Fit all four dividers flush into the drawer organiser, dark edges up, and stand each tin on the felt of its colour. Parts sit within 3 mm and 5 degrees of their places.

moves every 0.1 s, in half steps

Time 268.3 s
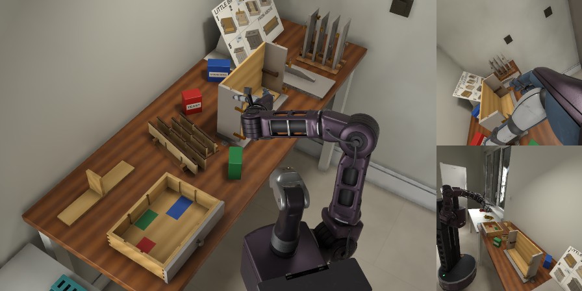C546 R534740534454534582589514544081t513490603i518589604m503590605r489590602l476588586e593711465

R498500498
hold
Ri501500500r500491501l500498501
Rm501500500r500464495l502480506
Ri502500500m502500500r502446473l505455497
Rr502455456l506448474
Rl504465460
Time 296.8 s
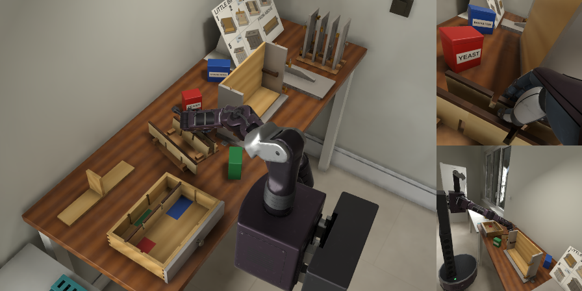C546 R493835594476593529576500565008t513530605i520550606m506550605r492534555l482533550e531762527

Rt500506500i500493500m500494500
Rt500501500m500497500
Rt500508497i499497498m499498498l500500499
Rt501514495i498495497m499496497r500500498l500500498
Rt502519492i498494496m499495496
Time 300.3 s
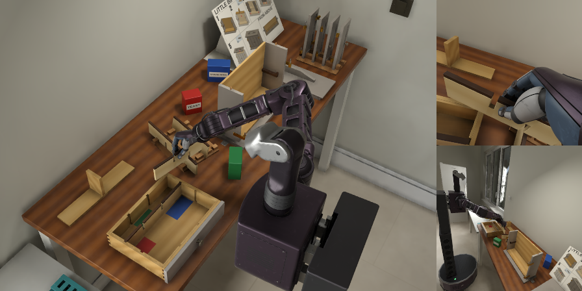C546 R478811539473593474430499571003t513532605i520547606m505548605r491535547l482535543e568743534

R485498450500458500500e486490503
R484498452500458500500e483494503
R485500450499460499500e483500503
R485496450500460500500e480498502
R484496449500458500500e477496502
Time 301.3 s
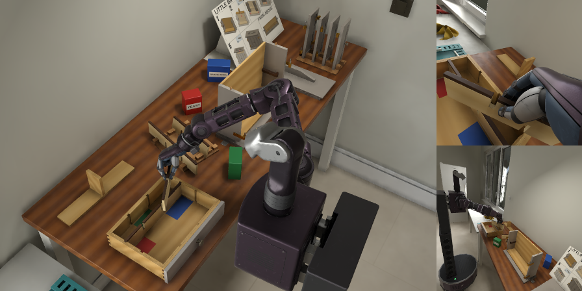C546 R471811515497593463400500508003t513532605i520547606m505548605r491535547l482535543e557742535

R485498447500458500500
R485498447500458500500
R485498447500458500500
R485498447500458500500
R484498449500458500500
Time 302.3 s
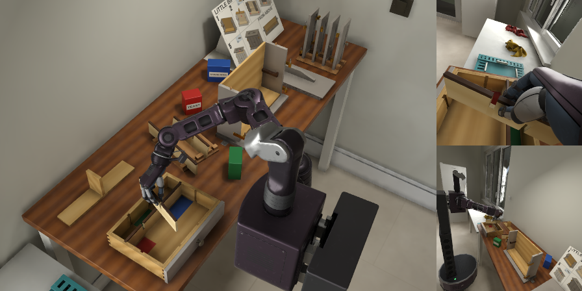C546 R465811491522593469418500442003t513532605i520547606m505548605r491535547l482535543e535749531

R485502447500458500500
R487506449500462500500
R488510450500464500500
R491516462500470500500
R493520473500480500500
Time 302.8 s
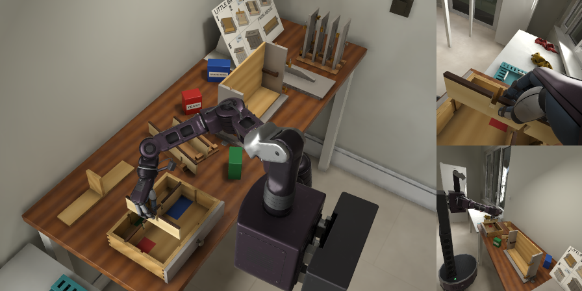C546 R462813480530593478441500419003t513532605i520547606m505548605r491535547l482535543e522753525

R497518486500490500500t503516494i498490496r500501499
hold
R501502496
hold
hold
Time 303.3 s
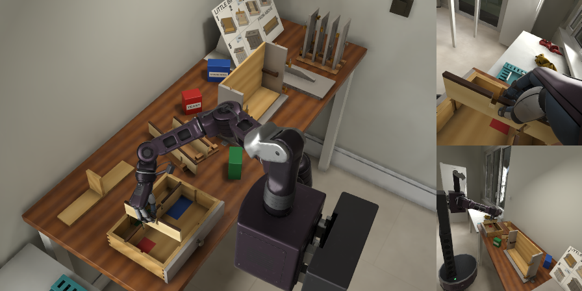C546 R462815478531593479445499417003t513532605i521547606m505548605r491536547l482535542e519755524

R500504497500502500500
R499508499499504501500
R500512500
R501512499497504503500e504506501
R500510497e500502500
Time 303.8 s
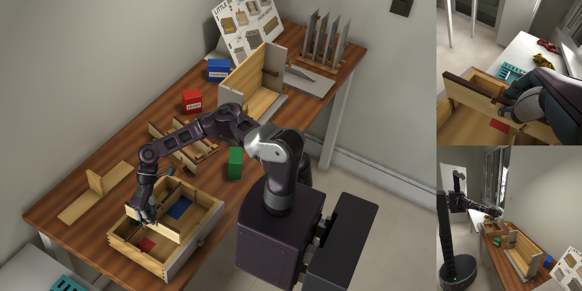C546 R461818478530593477443498418003t513532605i521547606m505548605r491536547l482535542e520756524

R500508497
R500508497
R500510497
R500510497
R500510497
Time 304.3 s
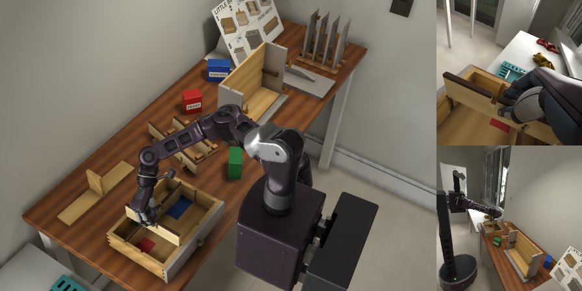C546 R461821478529593476443497418003t513532605i521547606m505548605r491536547l482535542e520757523

R501510496
R501512496
R500508497
hold
hold
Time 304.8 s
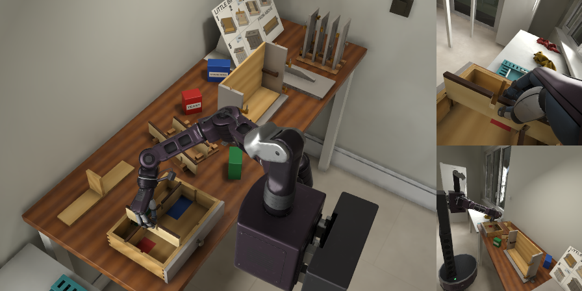C546 R461823478529593476442497418003t513532605i521547606m505547605r491536547l482535542e519759522

hold
R501502499499500499500
R501506501496500499500
R500514500
R501522499
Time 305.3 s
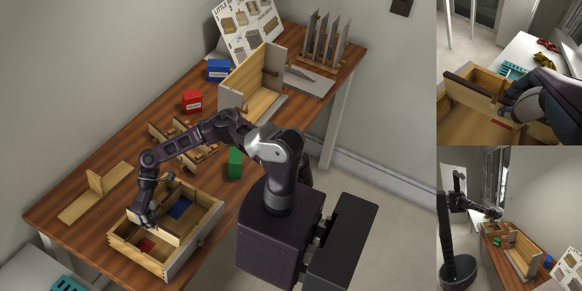C546 R461824479530592474442496418003t513532605i521547606m505548605r491536547l482535542e519760522

R501522499
R501518499
R500514497
R500516497
R500524497
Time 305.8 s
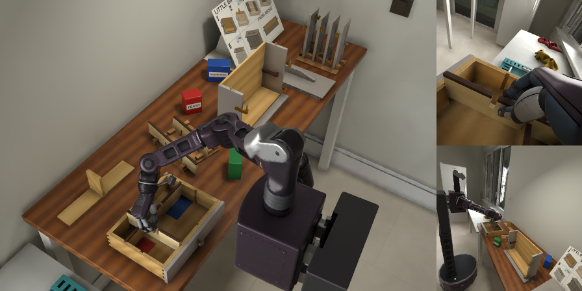C546 R461830479530592475443496418003t513532605i521547606m505548605r491536547l482535542e519764521

R501532499
R501528499
R501520499
hold
R500502497
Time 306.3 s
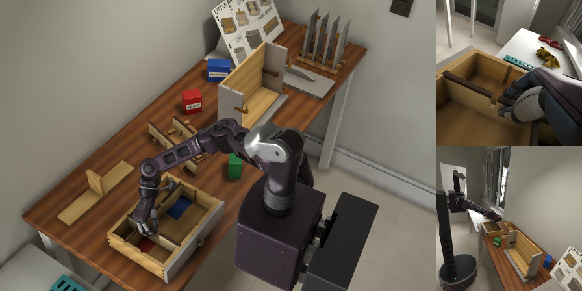C546 R461835479530592474442496418003t513532605i521547606m505548605r491536547l482535542e518767519

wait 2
Rt501508497i498495498m500496498
Rt499500500i500499500m500499500
Rt500498500i500502500m500502500
Rt500496500i500504500m500504500
Rt500493499i500508499m500508499r500500501l500500501
Ri499507499m500507500r500498505l501498503
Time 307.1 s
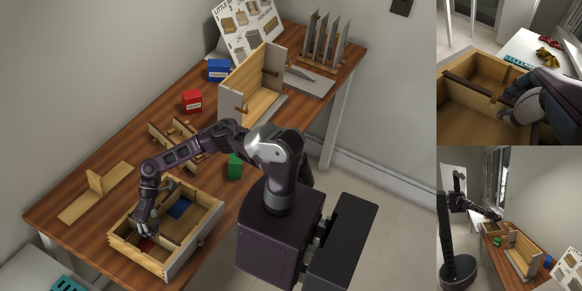C546 R461835479530592475442496418014t513526605i521552605m506553605r491536547l481535543e518767519

Rt500496500i500504500m500503500r500499504l500499503
Rt500499500r500498504l501498505
Rt500501500i500499500r500499504l500499503
hold
R501496499r500501503l500500501
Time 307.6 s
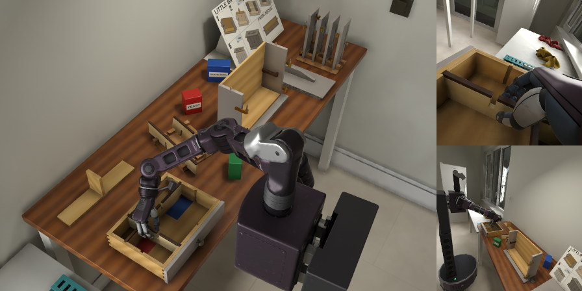C546 R461835479530592475442496418018t513524604i520554605m506555605r492533553l482533548e518767519

R501494499r500500502l500500501
R500488497r500500502l500500501
R500478497l500500501e503480509
R501462499l501500501
R501442499
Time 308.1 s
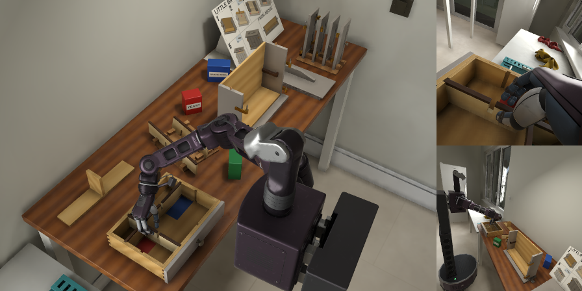C546 R461829479530592475442496418017t513524604i520554605m506554605r492533556l482533549e518764520

R500438497
R500452497l500500501
R501470496
hold
hold
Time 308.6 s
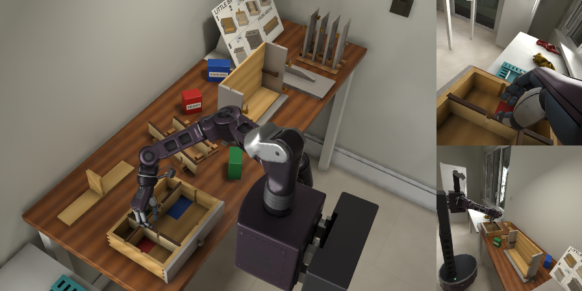C546 R461821479530592475442496418017t513524604i520554605m506554605r492533556l482533550e520759523

R501500499
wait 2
B499497502
B497492507
B495486513
B493480518
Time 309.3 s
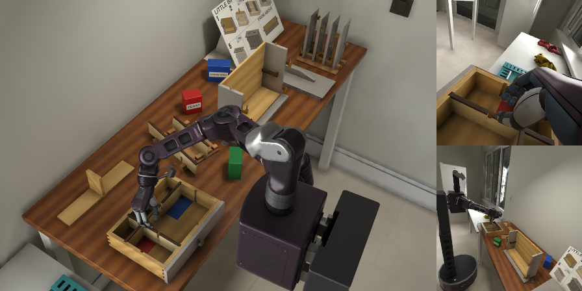C546 R462821479530592475444496418017t513524604i520554605m506554605r492533556l482533550e520759524

B491474523
B489468528
B487464532
B485459536
B484453541
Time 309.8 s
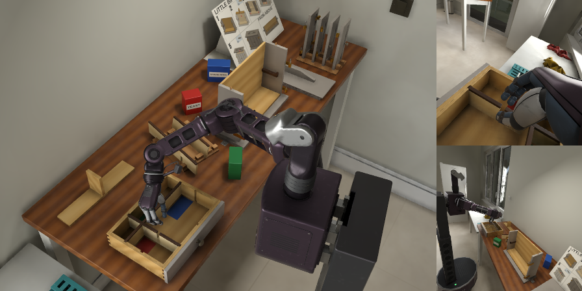C546 R468821481533592478452496413017t513524604i520554605m506554605r492533556l482533550e522759533

B484450544
B482445548
B481442551
B480439553
B480437555
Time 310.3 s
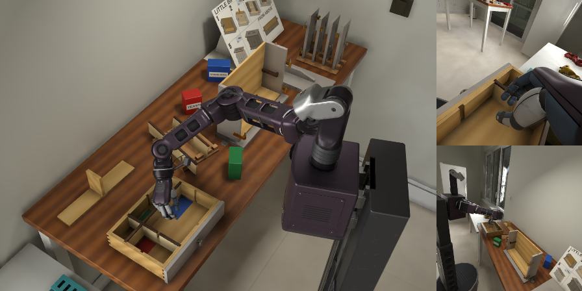C546 R479821488536592485469496405017t513524604i520554605m506554605r492533556l482533550e522759547

B479434558
B479433559
B479433559
B478431560
B478432560
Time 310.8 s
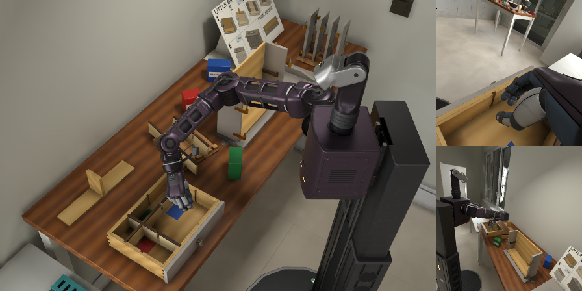C546 R489821496538592492488496401017t513524604i520554605m506554605r492533556l482533550e519759565

B478432559
B479435557
B480436556
B481438555
B481442551
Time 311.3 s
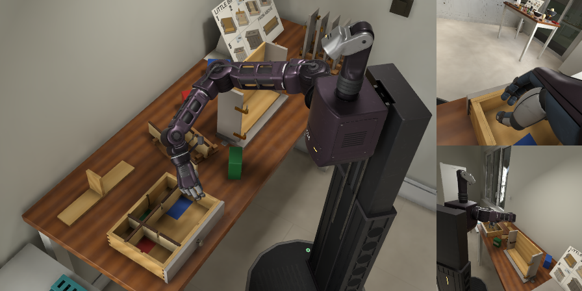C546 R498821509539592501511496401017t513524604i520554605m506554605r492533556l482533550e513759581

B482445548
B483448546
B484452543
B485457538
B486461534
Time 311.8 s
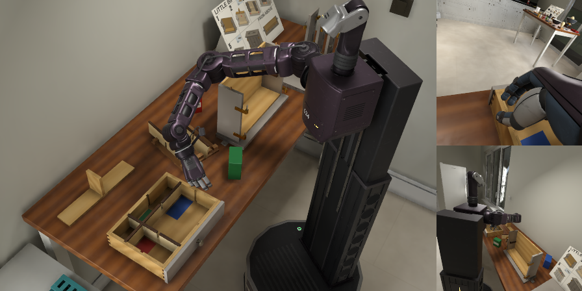C546 R503821519539592507527496404017t513524604i520554605m506554605r492533556l482533550e506759592

B489467529
B490472525
B492479519
B494485514
B497490509
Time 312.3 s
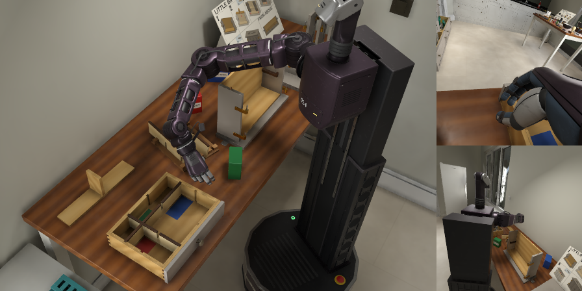C546 R505821524538592510535496406017t513524604i520554605m506554605r492533556l482533550e501759597

hold
hold
hold
hold
hold
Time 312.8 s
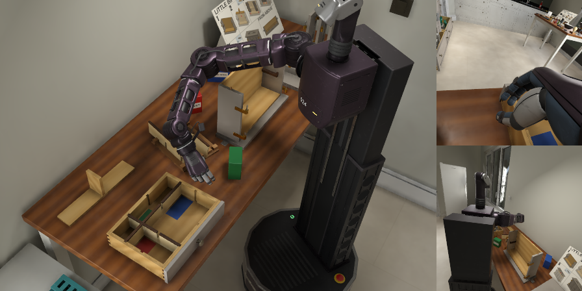C546 R505821524538592511535496407017t513524604i520554605m506554605r492533556l482533550e501759597

hold
hold
hold
R501494504500504500500
R499488514500508500500
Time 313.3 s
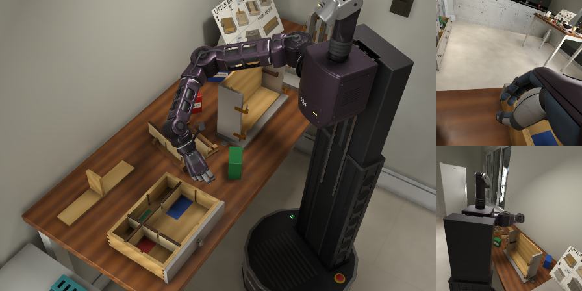C546 R505820524538592510535496406017t513524604i520554605m506554605r492533556l482533550e501759598

R493484533500518500500
R489482551498526500500
R484480564498532502500
R483478570498536502500
R483478572500538500500e528472592
